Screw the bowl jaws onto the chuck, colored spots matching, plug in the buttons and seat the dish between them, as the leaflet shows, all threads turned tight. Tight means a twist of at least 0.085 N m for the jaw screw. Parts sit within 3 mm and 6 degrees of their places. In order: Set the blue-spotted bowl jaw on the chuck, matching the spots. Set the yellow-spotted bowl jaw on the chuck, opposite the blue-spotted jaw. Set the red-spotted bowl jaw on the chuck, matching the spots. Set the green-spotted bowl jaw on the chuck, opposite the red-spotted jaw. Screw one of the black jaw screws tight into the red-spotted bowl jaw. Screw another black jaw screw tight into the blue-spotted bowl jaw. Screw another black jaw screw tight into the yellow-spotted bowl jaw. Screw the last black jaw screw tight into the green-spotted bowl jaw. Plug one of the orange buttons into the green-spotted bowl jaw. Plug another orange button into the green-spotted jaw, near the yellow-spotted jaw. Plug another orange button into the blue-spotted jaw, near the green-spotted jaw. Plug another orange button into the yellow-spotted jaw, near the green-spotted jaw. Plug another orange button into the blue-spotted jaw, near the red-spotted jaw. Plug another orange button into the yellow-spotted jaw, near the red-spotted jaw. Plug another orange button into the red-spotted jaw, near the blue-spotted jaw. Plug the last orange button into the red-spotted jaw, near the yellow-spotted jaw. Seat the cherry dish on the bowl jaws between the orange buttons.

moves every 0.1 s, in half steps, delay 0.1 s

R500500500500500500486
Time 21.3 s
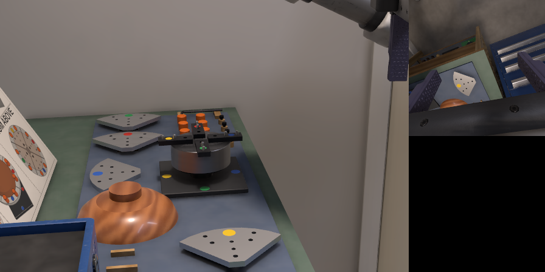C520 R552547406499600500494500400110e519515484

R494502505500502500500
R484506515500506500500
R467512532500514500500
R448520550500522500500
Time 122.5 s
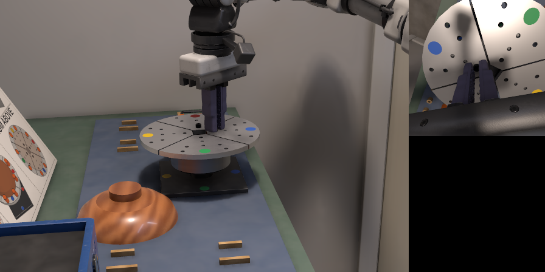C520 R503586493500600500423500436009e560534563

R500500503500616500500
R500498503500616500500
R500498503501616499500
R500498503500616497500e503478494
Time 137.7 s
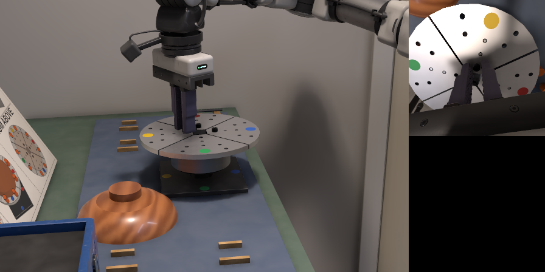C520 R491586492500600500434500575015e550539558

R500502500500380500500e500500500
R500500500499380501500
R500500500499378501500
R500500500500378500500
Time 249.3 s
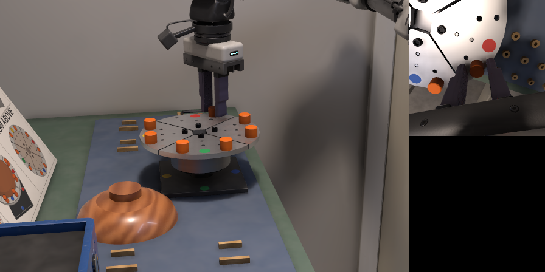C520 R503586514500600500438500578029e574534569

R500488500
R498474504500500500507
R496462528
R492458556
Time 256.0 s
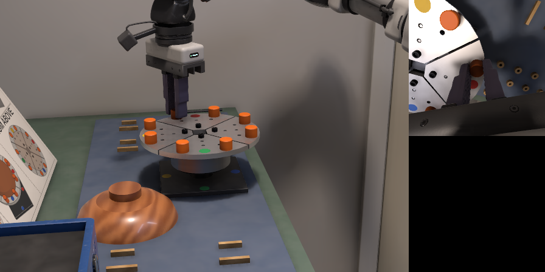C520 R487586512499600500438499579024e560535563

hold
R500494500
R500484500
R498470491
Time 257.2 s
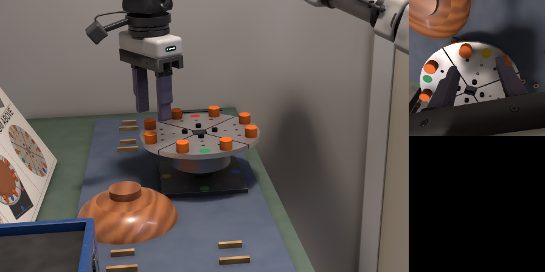C520 R478577485500600500438500579060e541529548

R464518392
R469536407
R479554435
R490560466
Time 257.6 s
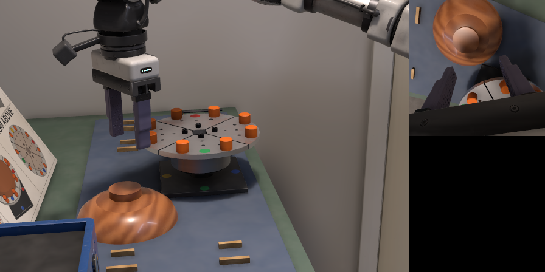C520 R471581463500600500438500578063e528529532

R496548487
R499528496
R500512500
hold
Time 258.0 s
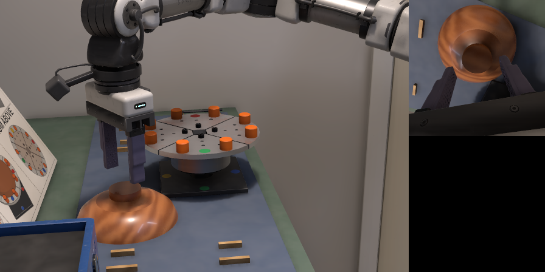C520 R469591459500600500438500579063e525534529

hold
hold
R500510500
R500518500
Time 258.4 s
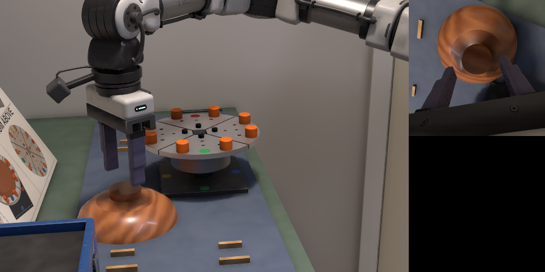C520 R469591459500600500438500578063e525534530

R499528501
R499530501
R500528500
R500522500
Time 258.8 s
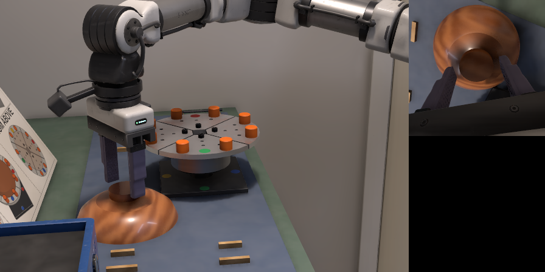C520 R469597459500600500438500578063e524536530

hold
R500504500
hold
R500500500500500500472
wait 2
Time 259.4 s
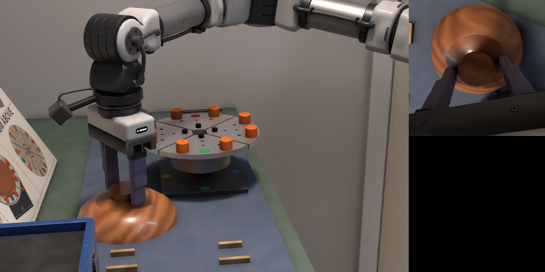C520 R469599459500600500438500578063e524538530

hold
hold
hold
hold
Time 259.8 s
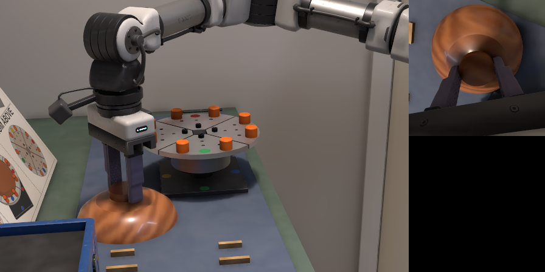C520 R469599459500600500438500578046e524538530

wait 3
R500490500
R500474500e499492496
R500444500e502480496
R501420499
R501396499
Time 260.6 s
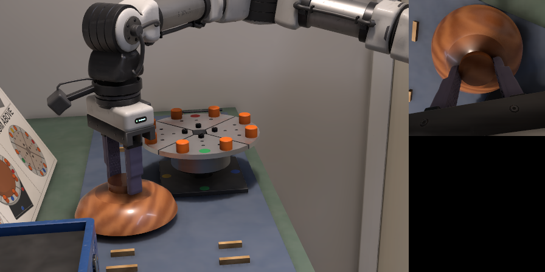C520 R469593459500600500438500578046e524536530

R503388503
R520402525
R542430551
R560464575
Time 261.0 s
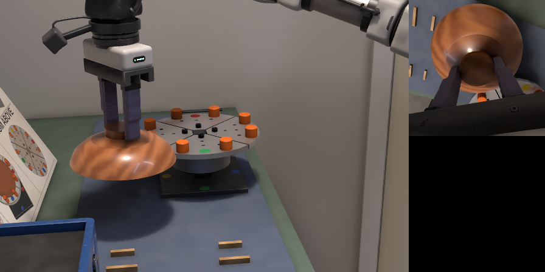C520 R471572460499600500438500578046e527526530

R572488588
R576500595
R578502594500500497500
R570504585
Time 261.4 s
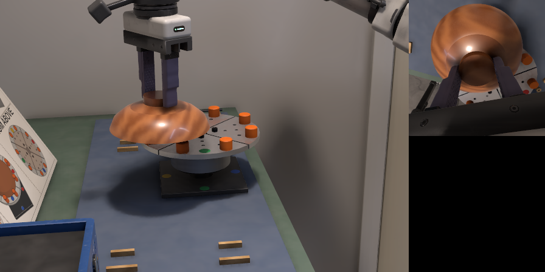C520 R484568477499600500438499578046e541523546

R560506572
R538514547
R519520524e519522521
R505516506e502518509
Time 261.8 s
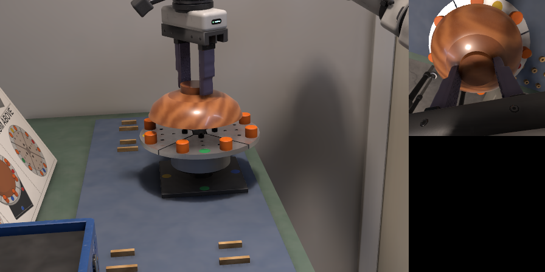C520 R496569492499600500438499579046e555525558

R501506501e500506503
Re500498500
hold
hold
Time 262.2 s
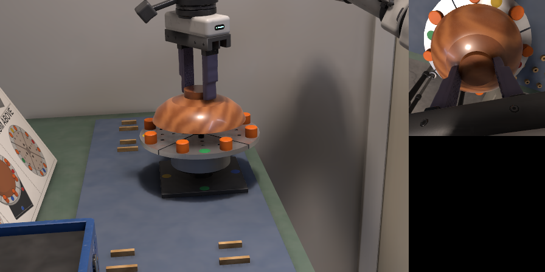C520 R497571493500600500438500578046e556527559

R500502503
R500506503
R500510503
R500512500
R500510500
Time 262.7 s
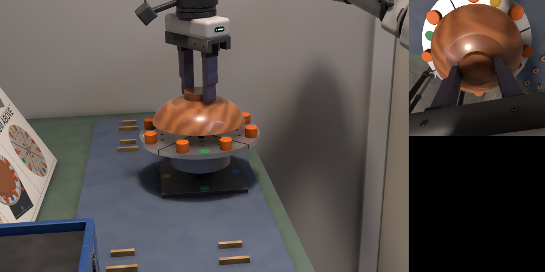C520 R497572493500600500438500579046e556528559

R500510500
R501512501
R501512501
R500512500
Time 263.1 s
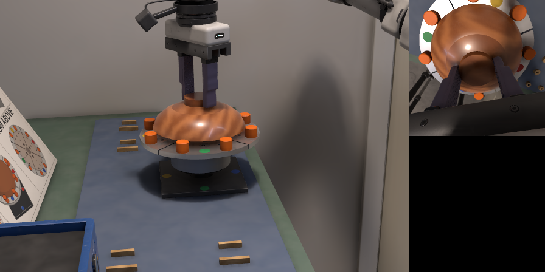C520 R497575493500600500438500579046e556529560

R500512500
R501510499
hold
hold
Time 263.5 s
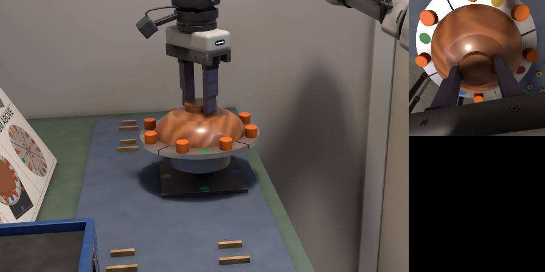C520 R497577493500600500438500578047e556530560

hold
R499500499
R496500498
hold
hold
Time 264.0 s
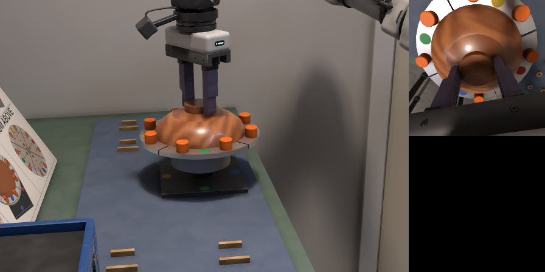C520 R497577493500600501438500579046e555530560

hold
R500500500500500500516
hold
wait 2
R500498500
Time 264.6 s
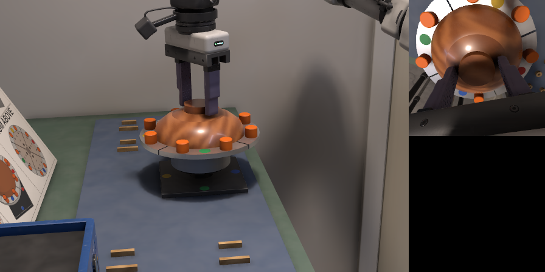C520 R497577493500600501438500579063e555530560

R500490500
R500478500500500500518
R501458499
R501438499
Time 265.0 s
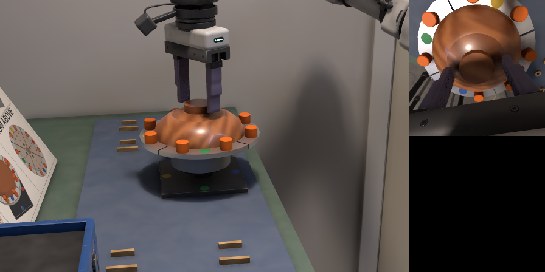C520 R497575493500600501438500579076e555529559

R499428499
R499430499
R500446500
R500466500
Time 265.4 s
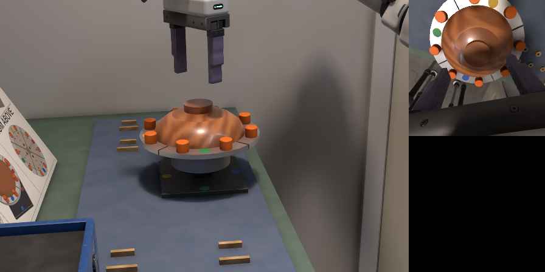C520 R497562493500600501438500579080e556523557

R500486500499500501500
R500496500
hold
R500500500
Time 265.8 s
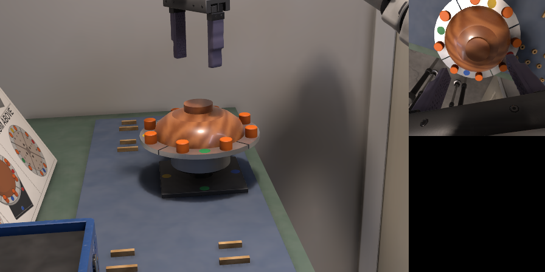C520 R497557493499600500438500579080e556521557

hold
hold
hold
hold
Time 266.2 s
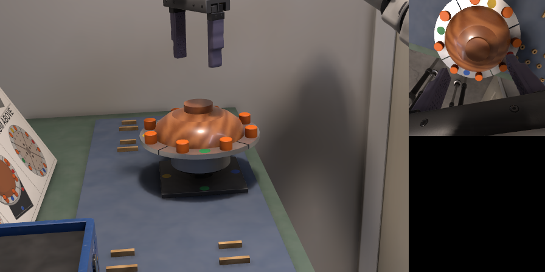C520 R497557493500600500438500579080e556521557

hold
hold
hold
hold
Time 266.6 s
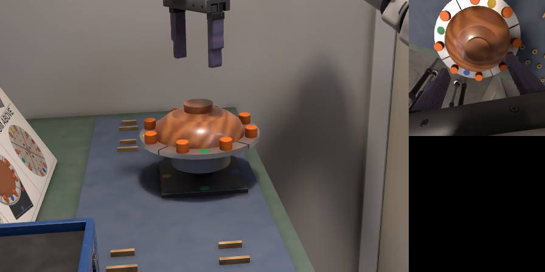C520 R497557493500600500438500579080e556521557

done
